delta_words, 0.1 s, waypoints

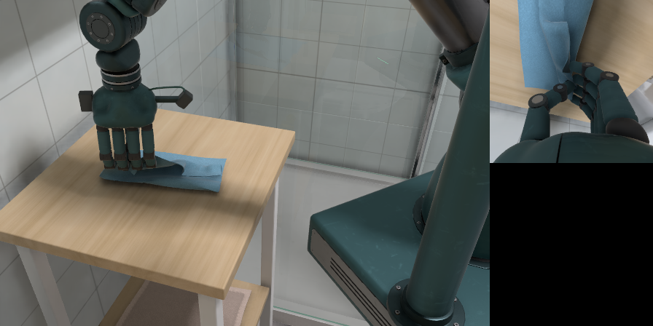R -199 486 685, -4 100 1, 9 1 -100, 0, tips 0 -4 140, 35 5 144, 12 9 146, -12 9 146, -35 4 144. Camera 543, 0 59 81, 100 1 0

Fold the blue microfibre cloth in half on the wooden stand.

R left 8 up 3 away 34 tipaway 3 ccw 17 tipleft 1t500507497i500500500m500494498r500495498l500500500
